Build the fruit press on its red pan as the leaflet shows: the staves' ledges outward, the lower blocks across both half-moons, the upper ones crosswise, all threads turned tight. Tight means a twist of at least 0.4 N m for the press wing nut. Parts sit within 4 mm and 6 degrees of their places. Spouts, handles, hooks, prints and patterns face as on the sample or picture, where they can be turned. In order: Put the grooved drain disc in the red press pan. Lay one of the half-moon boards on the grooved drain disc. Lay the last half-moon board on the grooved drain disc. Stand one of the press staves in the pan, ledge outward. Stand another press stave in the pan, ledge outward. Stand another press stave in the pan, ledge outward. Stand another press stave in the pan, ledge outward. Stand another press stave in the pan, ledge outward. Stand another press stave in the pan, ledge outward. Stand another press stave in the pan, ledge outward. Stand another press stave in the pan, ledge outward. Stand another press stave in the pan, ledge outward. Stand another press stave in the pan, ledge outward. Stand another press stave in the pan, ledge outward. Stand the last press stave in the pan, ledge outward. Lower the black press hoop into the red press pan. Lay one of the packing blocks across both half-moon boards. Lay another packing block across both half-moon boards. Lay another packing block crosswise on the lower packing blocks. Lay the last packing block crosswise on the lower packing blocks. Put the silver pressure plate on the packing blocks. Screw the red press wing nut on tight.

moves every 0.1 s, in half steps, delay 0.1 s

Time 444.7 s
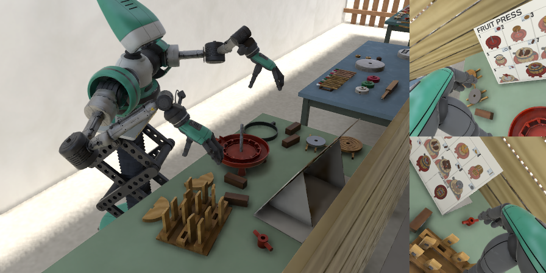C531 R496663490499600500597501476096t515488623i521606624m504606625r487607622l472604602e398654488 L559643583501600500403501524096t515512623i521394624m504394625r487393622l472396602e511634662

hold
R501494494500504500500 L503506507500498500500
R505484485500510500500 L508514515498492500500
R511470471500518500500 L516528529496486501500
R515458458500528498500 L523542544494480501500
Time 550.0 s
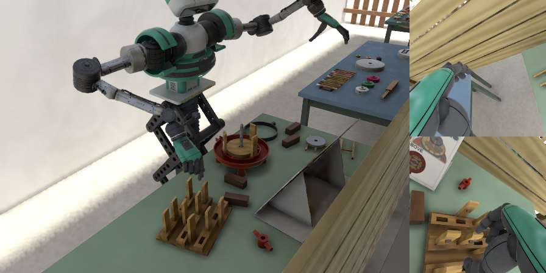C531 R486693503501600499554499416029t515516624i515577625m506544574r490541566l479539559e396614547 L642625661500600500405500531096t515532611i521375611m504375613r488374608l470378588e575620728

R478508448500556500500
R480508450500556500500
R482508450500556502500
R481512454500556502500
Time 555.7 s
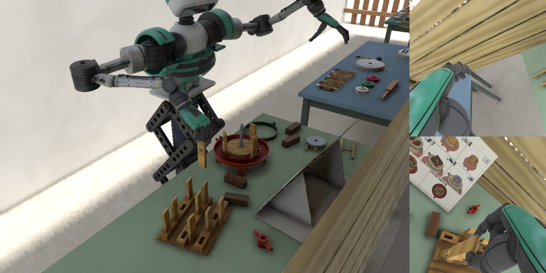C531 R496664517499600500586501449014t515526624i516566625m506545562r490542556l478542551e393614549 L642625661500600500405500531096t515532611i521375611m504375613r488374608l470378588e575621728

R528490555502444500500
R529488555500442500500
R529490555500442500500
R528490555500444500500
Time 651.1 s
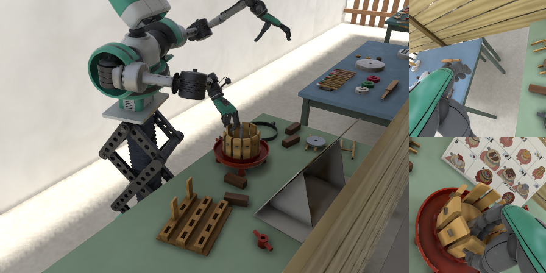C531 R524697596500600496571498429029t515524624i524568625m507569626r490541560l478541554e489621537 L580625675500600500400500498096t515532611i521375611m504375613r488374608l470378588e494620715

Ri500501500l500500503
R500496500r500499503l500500502
R500484500r500500502
R500470498
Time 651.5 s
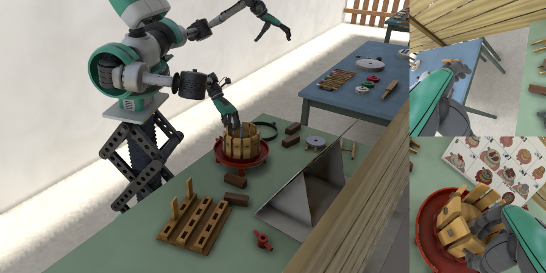C531 R524697596500600497571498429029t515525624i524569625m507569626r490540565l478540558e489621537 L580625675500600500400500498096t515532611i521375611m504375613r488374608l470378588e494620715

R500452498l501500501
R503440496500496500500
R509438479500486500500
R521444459500472500500
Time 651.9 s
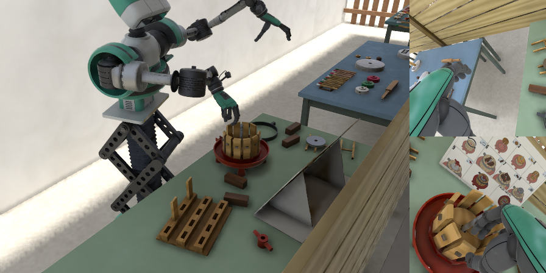C531 R524688595500600497571498430030t515525624i524569625m507569626r490540566l479539559e489617535 L580625675500600500400500498096t515532611i521375611m504375613r488374608l470378588e494620715

R530452440500458500500e471448418
R534460430500450500500
R532474430500446500500
R529490434500444498500
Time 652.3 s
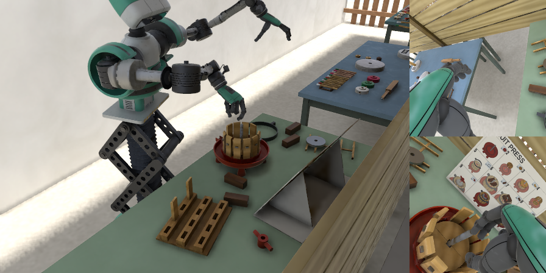C531 R530677583501600497590498455030t515525624i524569625m507569626r490540566l479539560e480606514 L580625675500600500400500498096t515532611i521375611m504375613r488374608l470378588e494620716

R525504433500444498500e439488415
R523510431500444500500
R519512434500446500500
R515512435500446500500
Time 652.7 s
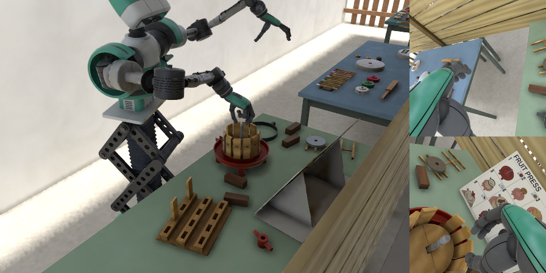C531 R536678569502600497600498494030t515525624i524569625m507569626r490540566l479539560e468605498 L580625675500600500400500498096t515532611i521375611m504375613r488374608l470378588e495620715

R506514436500444500500e441498452
R502514439502444500500e446492461
R499514441502444500500
R497512443502444500500
